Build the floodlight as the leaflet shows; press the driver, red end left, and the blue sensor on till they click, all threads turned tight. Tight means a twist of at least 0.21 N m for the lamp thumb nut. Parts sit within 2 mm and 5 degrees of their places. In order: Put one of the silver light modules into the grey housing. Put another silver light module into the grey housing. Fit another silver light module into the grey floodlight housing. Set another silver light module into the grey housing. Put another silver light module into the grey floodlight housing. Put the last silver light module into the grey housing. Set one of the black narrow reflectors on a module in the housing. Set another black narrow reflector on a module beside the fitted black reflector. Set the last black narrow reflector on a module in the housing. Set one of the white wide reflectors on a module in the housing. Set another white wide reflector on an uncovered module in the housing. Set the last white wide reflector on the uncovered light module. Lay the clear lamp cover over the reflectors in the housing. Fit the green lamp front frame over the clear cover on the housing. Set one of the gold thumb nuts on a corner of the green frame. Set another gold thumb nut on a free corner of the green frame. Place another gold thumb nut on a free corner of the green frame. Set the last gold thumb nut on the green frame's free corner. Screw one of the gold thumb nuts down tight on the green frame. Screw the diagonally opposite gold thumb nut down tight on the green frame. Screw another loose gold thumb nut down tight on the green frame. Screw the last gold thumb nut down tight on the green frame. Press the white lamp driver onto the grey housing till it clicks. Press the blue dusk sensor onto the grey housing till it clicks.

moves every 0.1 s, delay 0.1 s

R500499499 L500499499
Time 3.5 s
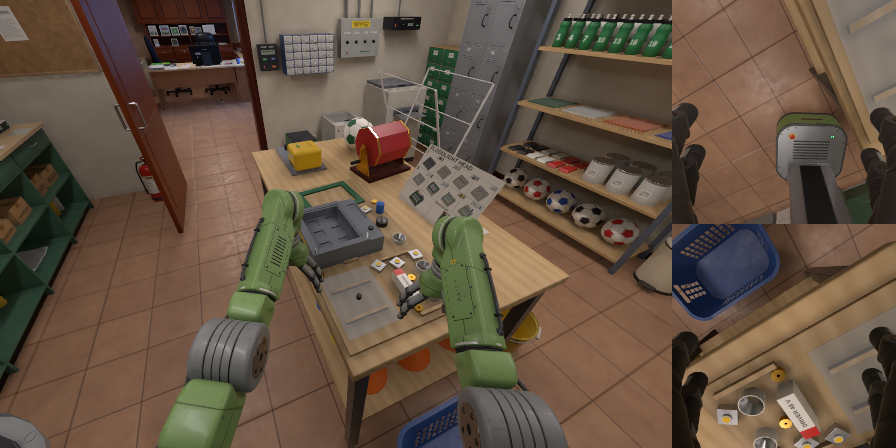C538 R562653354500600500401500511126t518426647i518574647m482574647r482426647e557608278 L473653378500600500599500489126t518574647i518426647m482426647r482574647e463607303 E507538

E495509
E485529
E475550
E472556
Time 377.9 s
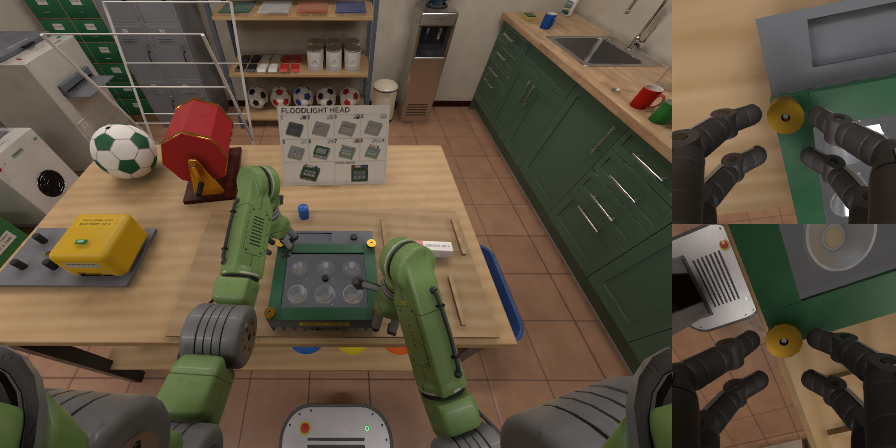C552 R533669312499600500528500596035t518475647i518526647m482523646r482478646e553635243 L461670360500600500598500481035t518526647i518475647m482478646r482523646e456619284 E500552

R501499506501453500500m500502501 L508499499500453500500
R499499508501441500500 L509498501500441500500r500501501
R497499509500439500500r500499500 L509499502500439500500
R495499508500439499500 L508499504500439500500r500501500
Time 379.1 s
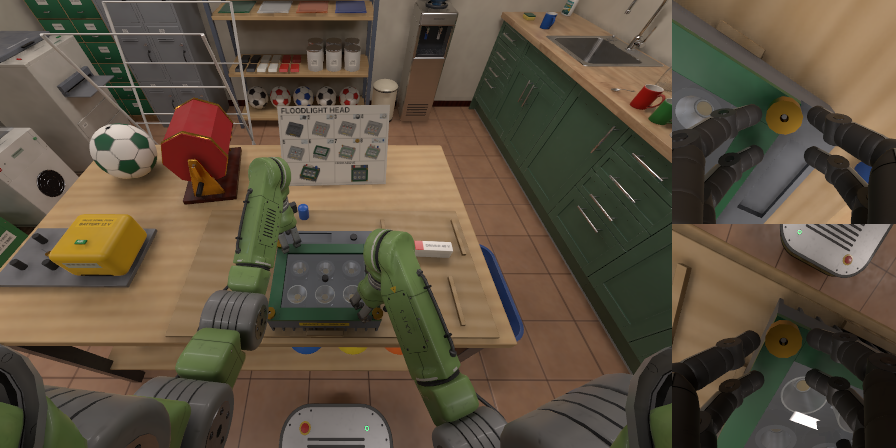C552 R527669316500600499417500444035t518475647i518525647m482525647r482475646e552625246 L465669368500600499437500578034t518525647i518475647m482475647r482525646e459625293 E500552

R494499491501439500500e502500495 L492499504500439500500e499505504
R497499490501439500500e502503494 L491499502500439500500e498499504
R498499490500439500500 L490498500500439500500
R501501489500439500500e503500493 L490500497500438500500e497501501
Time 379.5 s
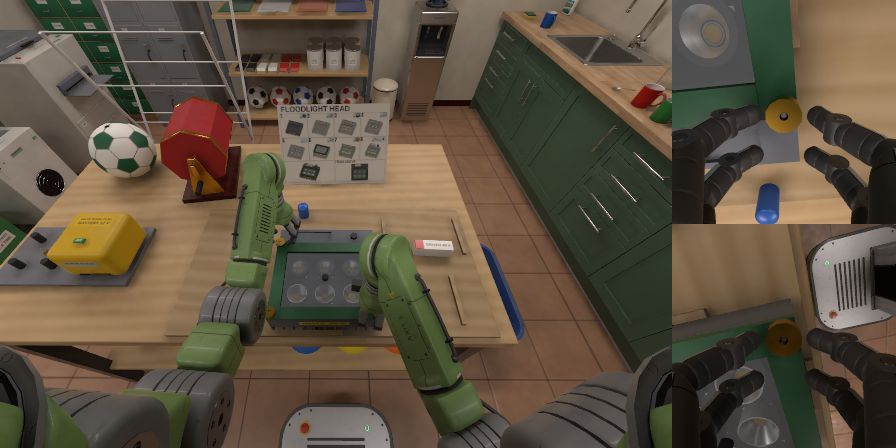C552 R525668313500600500491500400035t518475647i518525647m482525647r482475646e553622244 L462668369500600500400500501034t518525647i518475647m482475647r482525646e458626295 E500552

R503500489500439500500 L491499495500438500500
R505499491500439500500 L492499493500439500500
R506499492500439500500 L494499492501440500500
R508500494500439500500 L495500491500439500500
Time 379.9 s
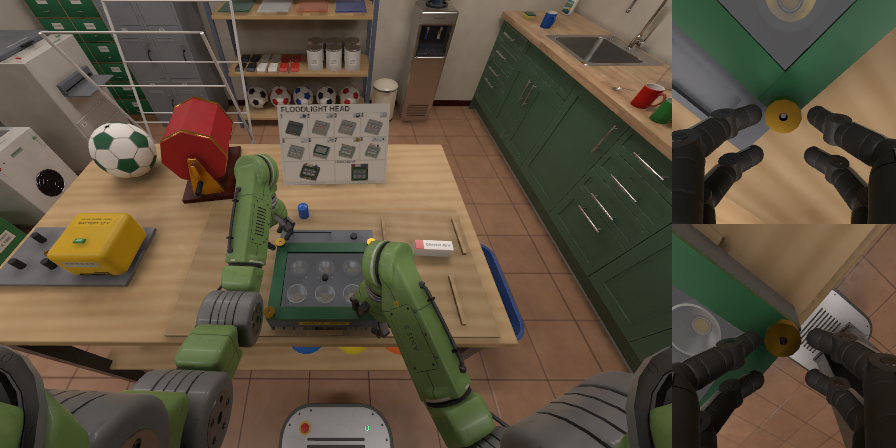C552 R525668310500600500564500423035t518475647i518525647m482525647r482475646e555620240 L459668368500600500429500430034t518525647i518475647m482475647r482525646e456627294 E500552

R509500495500438500500 L497500490500438500500
R510500497500438500500e499520499 L499499490500439500500e499501491
R510500499501439500500t501503500i500496500m500496500r500502501 L502499490500439500500t500497500i500503500m500503500r500498500e500500491
R509500503501439501500t501505500i500494500m500494500r500504501e498509502 L504500490500439500500t500495500i500506500m500505500r500495500e501499496
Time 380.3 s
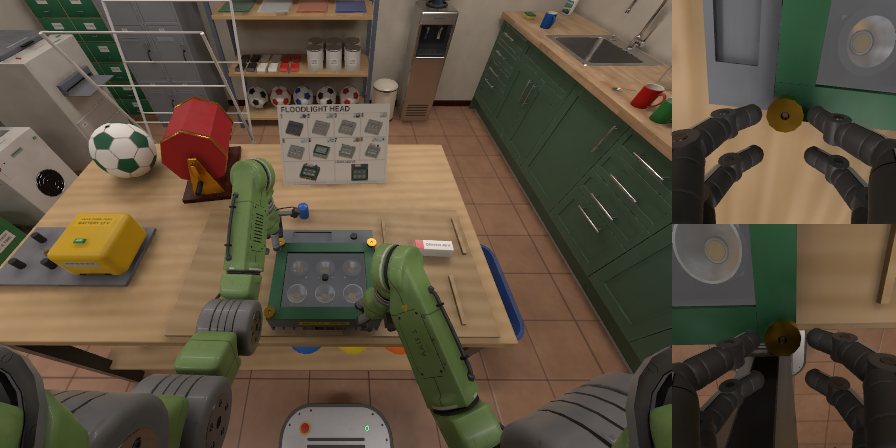C552 R529668308500600499600500501035t518475647i518525647m482525647r482475646e556620237 L457668365500600500509500400034t518525647i518475647m482475647r482525646e455630291 E500552

R508500503500443500500t500505500i500494500m500494500r500505500 L505500491500443500500t500495500m500505500
R505500503500463499500t500505500i500494500m500494500r500506500e498501504 L504501494500463500500t500495500i500506500m500505500r500495500e501503497
R502500500500486499500t500505498i500492497m500493497r500508497 L501500497500486500500t500501500i500501500m500505500r500495500
Rt500516493i500476489m500478490r500522490 Lt500499500i500502499m500501500r500498500
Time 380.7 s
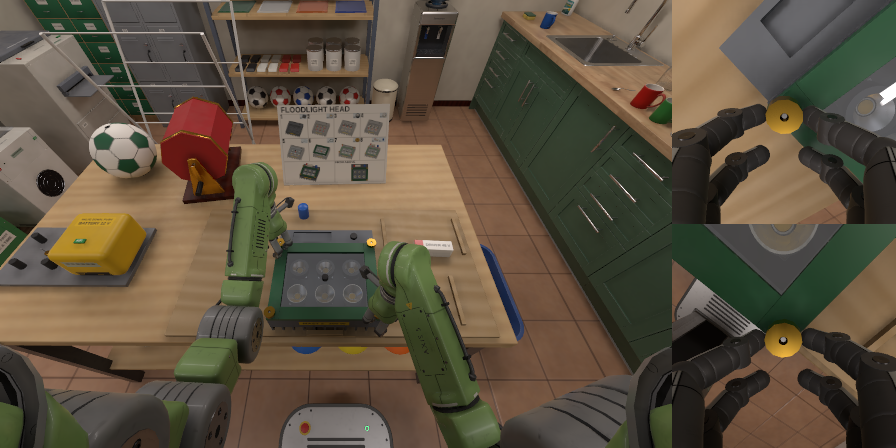C552 R532668310500600500573500569025t518479647i518521647m482519647r482480647e555621238 L459669361500600500575500434025t518520647i518479647m482481647r482520646e456632289 E500552

Rt500525488i500465480m500468482r500532482 Lt500488495i500517493m500514494r500486494
R499499499500504500500t500523489i500467482m500476487r500524487 L500499500500504500500t500478491i500531485m500527486r500473487
R496499496500525500500t500523490i500468484m500483491r500517492 L498499502500525500500t500475488i500536481m500530483r500471484
R493499495500547500500t500522491i500469486m500485493r500516493 L495499505500547500500t500477489i500533483m500518490r500483490
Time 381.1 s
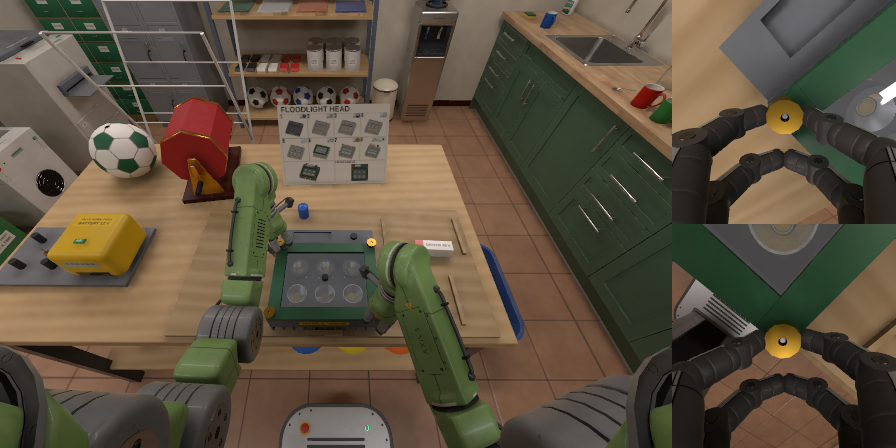C552 R532668309500600500575500566021t519481646i518518646m482505641r482494641e555622238 L459669361500600500572500431021t518519646i518482646m482495641r482506641e456631289 E500552

R491499496500559500500t500521491i500470486r500515493e500506502 L496499507500559500500t500478490i500532485m500516492r500485492e498496507
R491499497500561500500t500519492i500471486m500486493r500514493 L497499508500561500500t500480492i500530487m500514494r500487494
R490499499500561500500t500518493i500473488m500488494r500512494 L500499509500561499500t500481492i500528487m500513494r500488494
R491499502500562500500t500517493i500475489m500490495r500510495 L502499509500562500500t500482493i500527488m500512494r500489495
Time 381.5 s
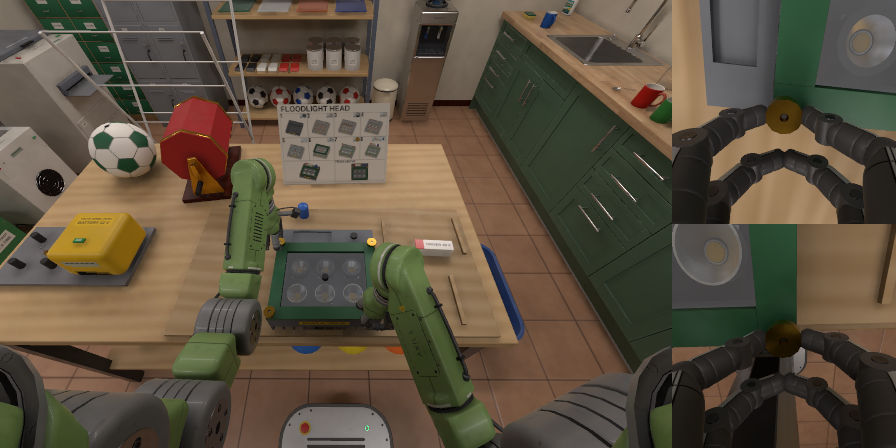C552 R529668308500600500599500489021t518481646i518519646m482505642r482494642e555624238 L457668365500600500497500400021t519518646i518481646m482495642r482506642e456629291 E500552

R492499504500562500500t500516494i500476490m500491496r500509496e497507509 L504499508501562500500t500483493i500526489m500510495r500490495
R493500505500562500500t500515494i500477490m500492496r500508496e497502508 L506499506501562500500t500483494i500525490m500509496r500491496
R495500507500561500500i500478491r500507497e497497508 L507499505500561500500t500484494i500524490m500508496r500492496e501493501
R496499508500561500500t500515495m500493497 L508499503500561500500i500523490
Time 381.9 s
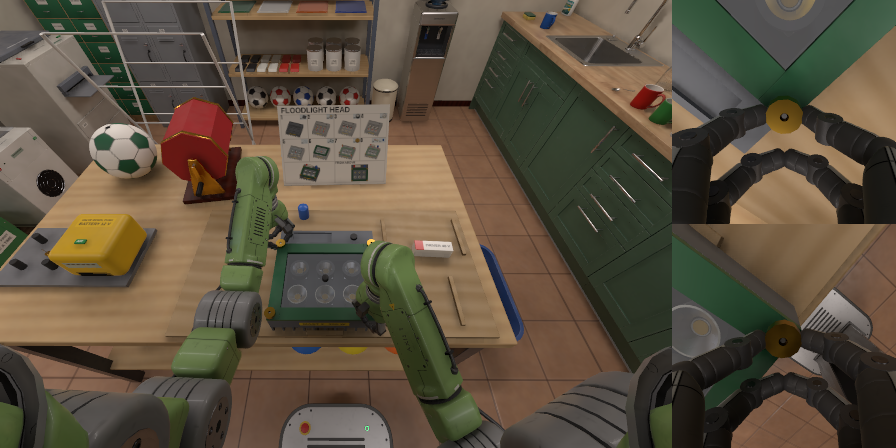C552 R525669310500600500563500422022t518481646i518519646m482505642r482494642e554629242 L459669368500600500428500431021t519518646i518481647m482495642r482506642e456625293 E500552

R499499508500561500500t500514495i500479492r500507497 L509499501500561500500t500486495i500522492m500506497r500494498
R501500509501562500500r500506497 L510499499500562500500t500487495i500521492m500505498r500495498
R503500508500562500500t500514495i500480492m500494497 L510499496500561500500t500488495i500520492m500504498
R505499507500562500500t500513495i499480493m500495498r500505498 L509499494500561500500i500519493m500503498r500496498
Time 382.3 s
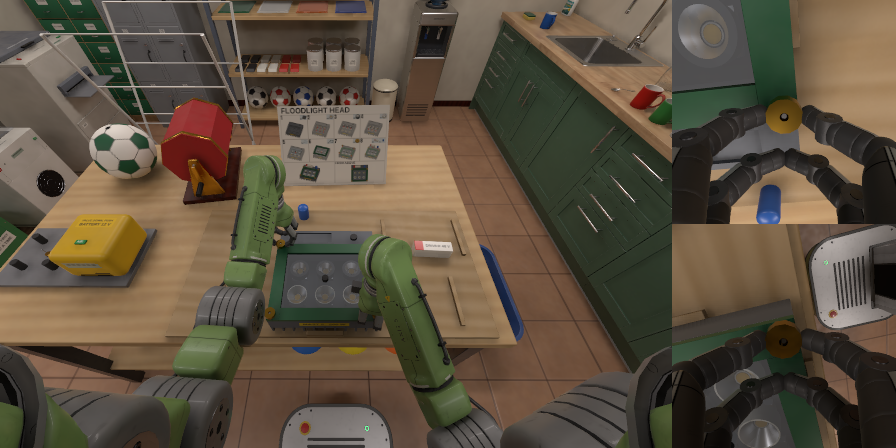C552 R525670314500600500468500405022t518481646i518519647m482506642r482494642e552632246 L463670369500600500403500524022t519518646i518481647m482495642r482507642e457623294 E500552

R506500506500561500500t500512495i499481493m500496498r500504498 L507499493500562500500t500489496i500518494m500503499r500497499
R508500505500561500500i499482493 L506499491501562500500m500503499
R509500502500561500500t501511496i499482493r500503498 L504499490501561500500
R509500500500561500500i499481493r500504498 L502500489500561500500
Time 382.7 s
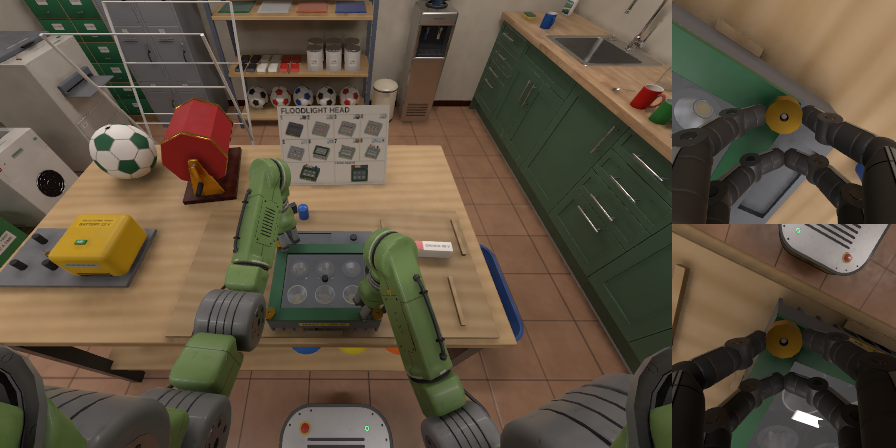C552 R527670317499600500406499465022t518481646i518519647m482506642r482493642e551635249 L466670367500600500457500590022t519519647i518481647m482494643r482507643e458621291 E500552

R509500498500561500500t500512496i499480493m500495498r500505498 L500500489500561500500
R509500496499561500500i499480493 L498499489500562500500i501516494m500502499r500498499
R508500494499561500500 L495499490500562500500t500490496
R507500493500561500500 L494500491500561500500r500499499
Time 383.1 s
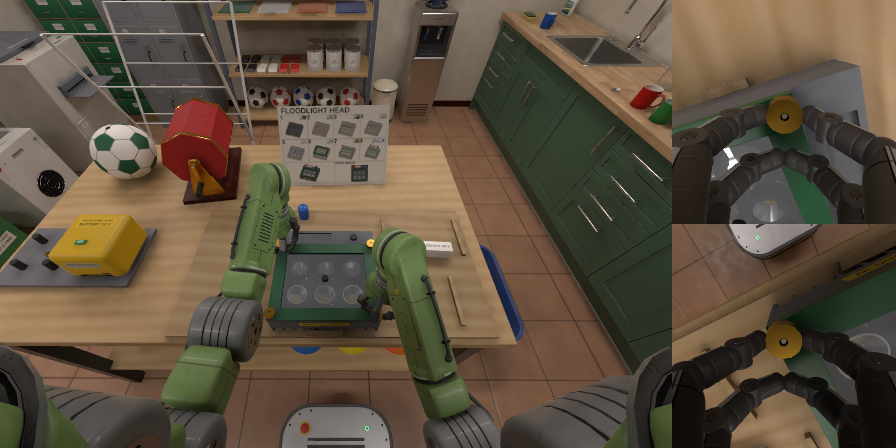C552 R531670317500600500409500541022t518481646i518519647m482506642r482493642e552635248 L466670363500600500533500594022t519519647i518481647m482494643r482507643e458619287 E500552

R506500491500562499500i499481493m500496498 L492500493500561500500
R504500490500562500500i499482493r500504498 L491499495500561500500t499489496i501516494r500498499
R502500490500561500500t501511496i499482493m500497498r500503499 L490499497501561500500t499487495i501518493m500504498r500496498
R500500490500557500500t501508497i499487495m500498499r500502499 L491500499501558500500t500490497i501514496m500503499r500497499
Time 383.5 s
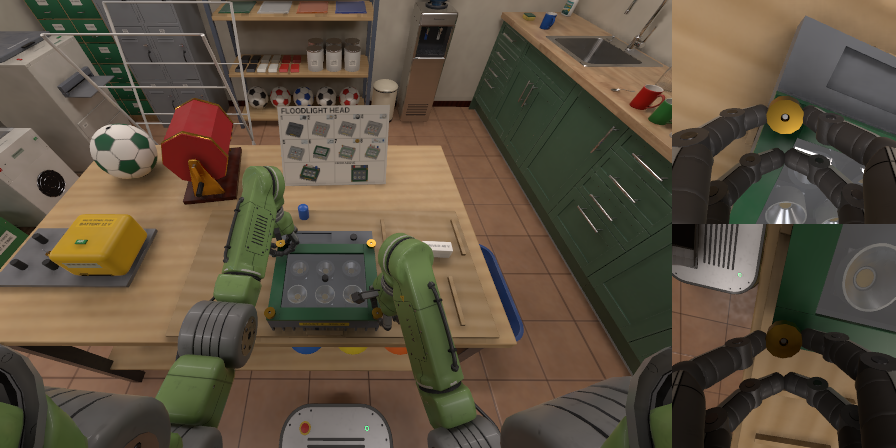C552 R534670314500600500485500599022t518481646i518519647m482506642r482493642e553635245 L463670360500600500597500524022t518519647i518481647m482494642r482508642e457616284 E500552

R499500493500537500500t500503499i500495499m500499500r500501500 L494499499500537500500t501497499i500505499m500501500r500499500
Rt499500500i500501500m500500501r500499500 L498499499500514500500t501501500i500499500m500499500r500501500
Rt499499500i500501500m500501500r500499500 Lt500501500i500499500m500498500r500502500
Rt500498500i500501500m500502500r500498500 Lt500502500i500498500m500498500r500502500
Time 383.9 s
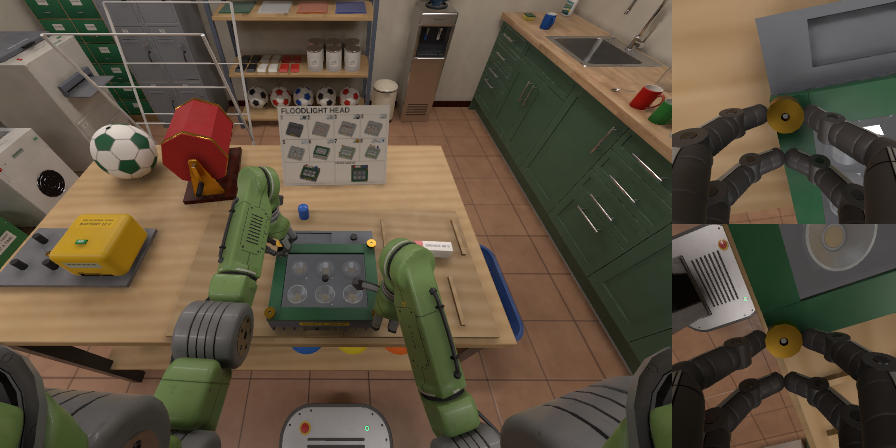C552 R533670312500600500528500596025t518480647i518521647m482507643r482492643e554636243 L461670360500600500598500480025t519521647i518480647m482494643r482508643e456614284 E500552

R500499499500500500500t500498500i500502500m500503500r500498500 Li500498499m500497500r500503500
R500499499t500494500i500505500m500508501r500492501 Lt500505499i500495499m500491501r500509501
Rt500495500m500513503r500488503 Lt500503500m500487503r500511503
Rt500498500i500502500m500513503r500488503 Li500497500m500487503r500511503
Ri500500499m500509502r500491502 Lm500491502
